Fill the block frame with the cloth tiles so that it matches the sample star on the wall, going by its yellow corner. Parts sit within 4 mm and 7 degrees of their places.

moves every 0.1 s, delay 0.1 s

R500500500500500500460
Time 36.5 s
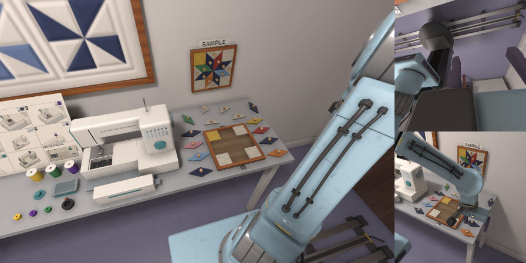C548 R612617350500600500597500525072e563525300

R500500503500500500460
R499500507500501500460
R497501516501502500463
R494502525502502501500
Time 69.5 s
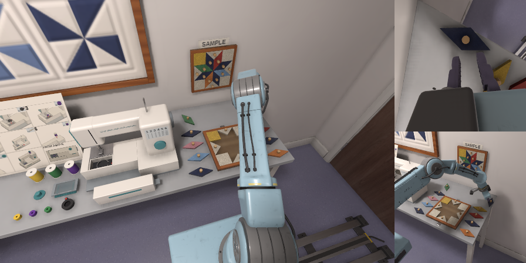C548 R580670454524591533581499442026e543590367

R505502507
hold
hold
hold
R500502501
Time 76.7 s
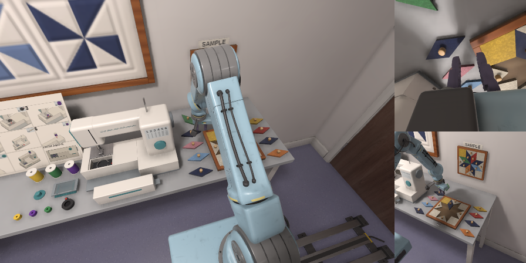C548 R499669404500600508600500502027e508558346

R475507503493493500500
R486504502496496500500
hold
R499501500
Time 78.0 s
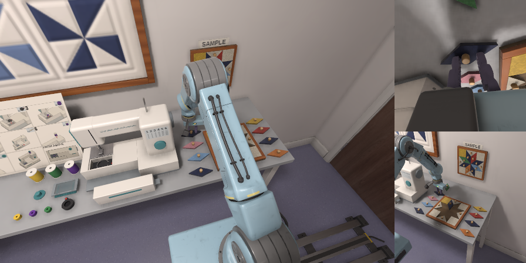C548 R492676405500600500600500509027e505566351

R501501500
hold
R500500500500500500484
hold
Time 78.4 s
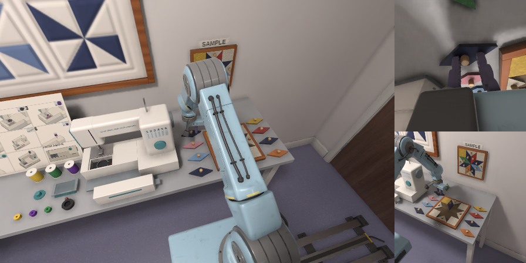C548 R492676406500600500600500509025e505566351

R500500500
hold
R500499500500500500497
R500497500
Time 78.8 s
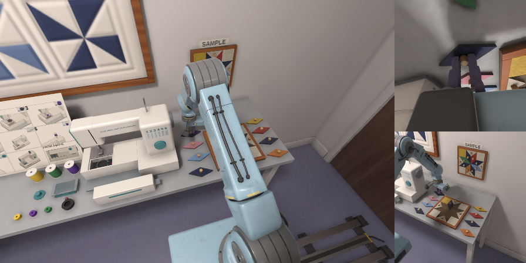C548 R492676405500600500600500509013e505566351

R500493500500500500497
R500487500500500500497
R502482499500499500497
R507480495500498500497
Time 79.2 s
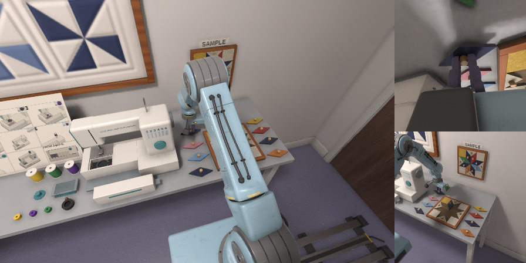C548 R492671405500600500600500510013e506563349

R514483490500497500497
R524488484500494500497
R533494478500491500497
R539497474500490500497
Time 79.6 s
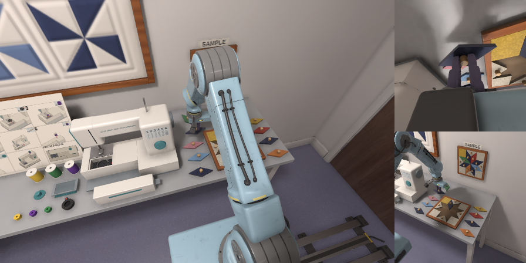C548 R502666398500600501598500518013e513554345

R542499472500489500500
R543500471500489500500
R543500471500489500500
R539501474500490500500
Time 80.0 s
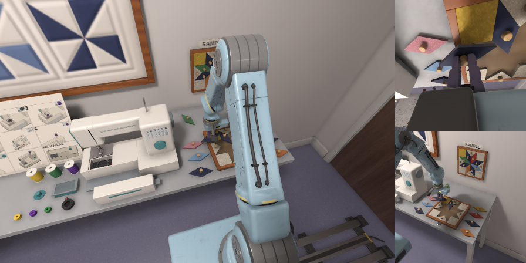C548 R520665386500600501594500534013e526547341

R535504477499491500500
R524509484499494500500
R515512490500496499500
R507511495
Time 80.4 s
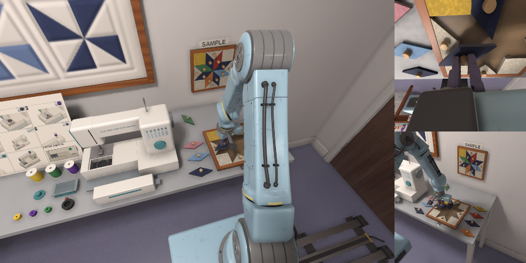C548 R531669378500600500590500544013e534546340

R503508498
hold
R500501500
hold
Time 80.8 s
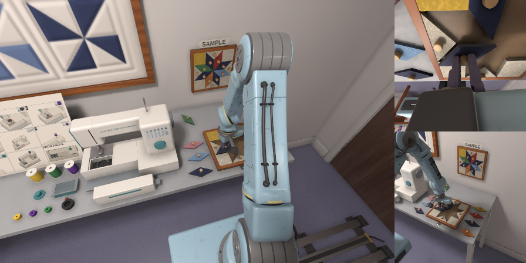C548 R532671378500600500590500544013e534547342

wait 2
R500501500
R500503500
R500505500
R499505500
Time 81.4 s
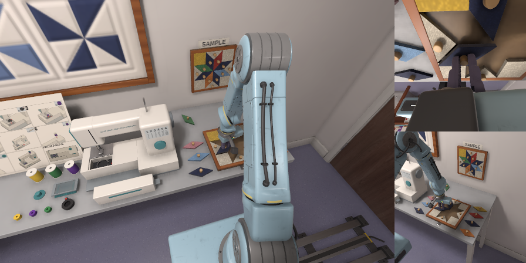C548 R532672378500600500590500544013e534548342

R498505499
R498505498
R498504498
R498502499
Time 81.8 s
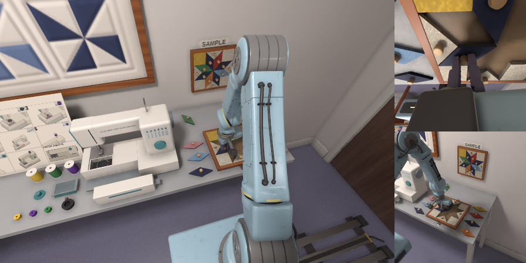C548 R531674377500600500590500544013e534549343

R499501499
R500501499500500501500
R500500500
hold
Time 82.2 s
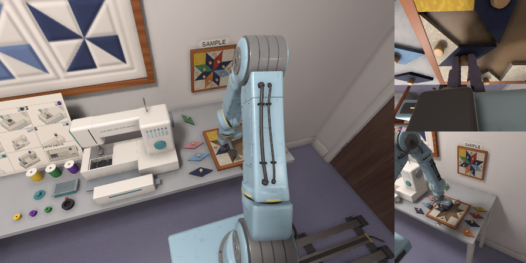C548 R531674377500600500590500544013e534549344

R499500500500500500510
R499500500500500500509
R500500500
hold
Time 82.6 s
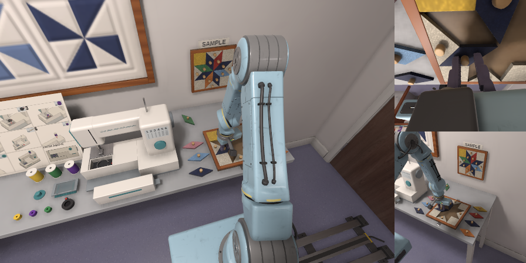C548 R531674377500600500590500544022e534549344

R500498500
R498494499
R498489498
R498485498
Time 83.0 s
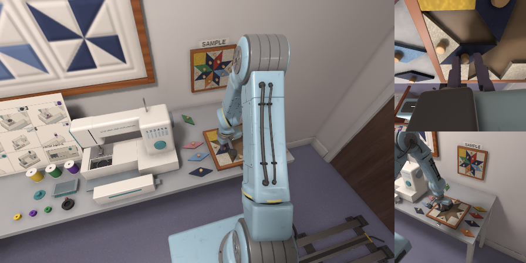C548 R531673377500600500590500544022e534548343

R495486495500499500505
R488491488500497500500
R480496479500496500500
R472499471500496500500
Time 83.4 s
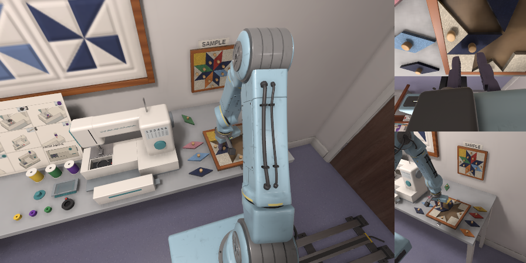C548 R526668371500600500588500547027e531543337

R467501466500495500500
R464502463500494500500
R466504464499494500500
R470507467499495500500
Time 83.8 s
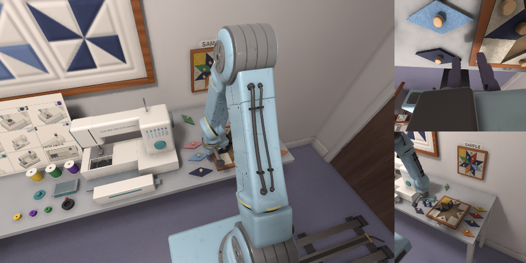C548 R511668357500600500584500554027e519540332

R476508474500496500500
R484506482500497500500
R491503491
R497502496
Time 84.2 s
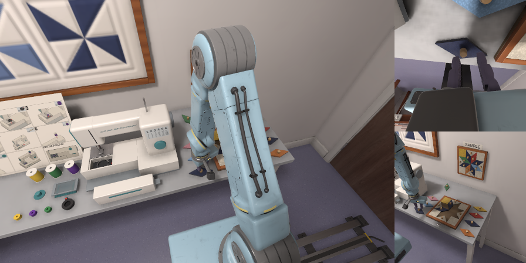C548 R503671348500600500582500558027e511541330

R499501499
hold
hold
R500502501
R500505501
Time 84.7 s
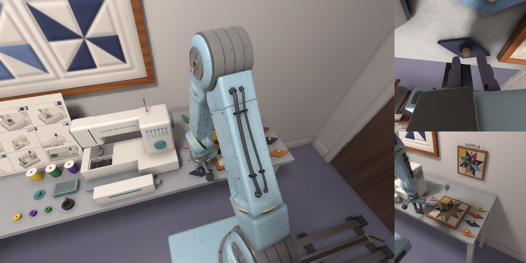C548 R503671348500600500582500558027e511541330

R500509501
R500511500
R501509501
R502506501500499500483
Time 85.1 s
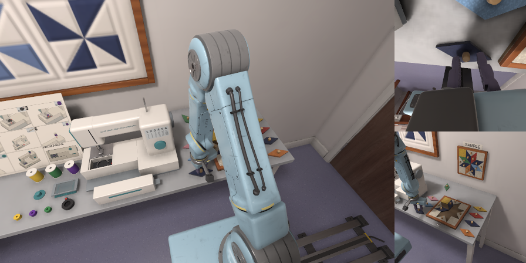C548 R503675348500600500582500558027e510545334

hold
hold
R500500500
hold
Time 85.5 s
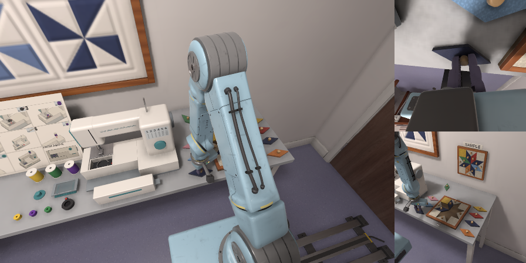C548 R503676349500600500581500558013e510545335

R500497500
R500493500500500500497
R500487500500500500497
R502482501500501500500
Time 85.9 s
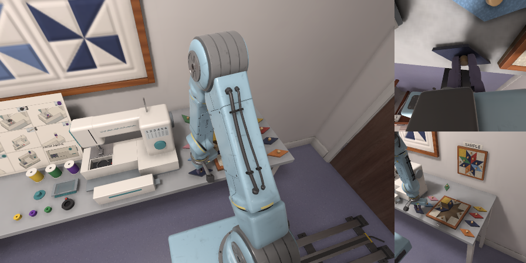C548 R503674349500600500581500558013e511543332

R508481505500506500500
R516482510500511500500
R527488517500518500500
R537494523500525500500
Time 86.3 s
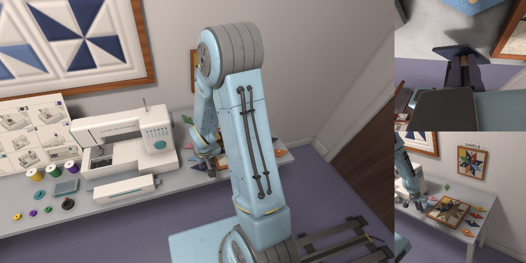C548 R508666352500600500587500548013e518538328

R546498529500530500500
R549500530500532500500
R550500531500533500500
R551500531500533499500
